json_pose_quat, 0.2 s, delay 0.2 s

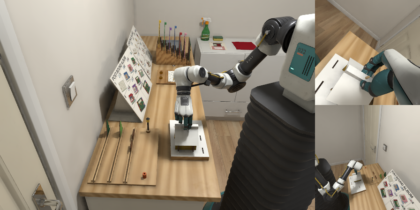R 366 -216 140, -2 2 -100, 41 91 1, 11, tips 15 32 124, 23 58 125, 6 58 125, -10 42 56, -22 42 51. Base. Camera 793 474 810, -31 -76 -57, -92 38 0
{"arm": {"position": [0.366, -0.216, 0.140], "rotation": [0.012, -0.209, -0.978, -0.010], "gripper": 0.011, "thumb": [0.015, 0.032, 0.124], "index": [0.023, 0.058, 0.125], "middle": [0.006, 0.058, 0.125], "ring": [-0.010, 0.042, 0.056], "little": [-0.022, 0.042, 0.051]}, "base": [0.000, 0.000, 0.000]}

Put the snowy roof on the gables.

{"arm": {"position": [0.366, -0.216, 0.137], "rotation": [0.011, -0.209, -0.978, -0.010], "gripper": 0.018, "thumb": [0.015, 0.027, 0.124], "index": [0.023, 0.062, 0.125], "middle": [0.006, 0.062, 0.125], "ring": [-0.010, 0.043, 0.056], "little": [-0.021, 0.041, 0.051]}}
